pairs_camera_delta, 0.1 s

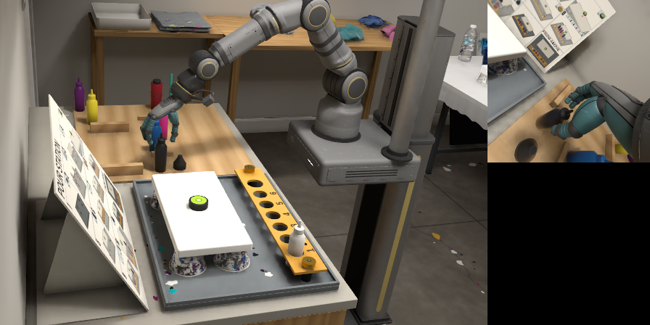R -210 -60 1496, -10 89 45, -92 10 -39, 46, tips 13 10 105, 18 68 105, 3 68 106. Base. Camera 741, 10 -89 -45

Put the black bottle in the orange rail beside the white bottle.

position x=-2 y=+20 z=+11 rotation rx=+0.0 ry=+0.0 rz=+0.1 grip=+1 thumb thumb_x=+0 thumb_y=+0 thumb_z=+0 index index_x=+0 index_y=+1 index_z=+0 | base forward=+0 left=+0 turn_left=+0.0
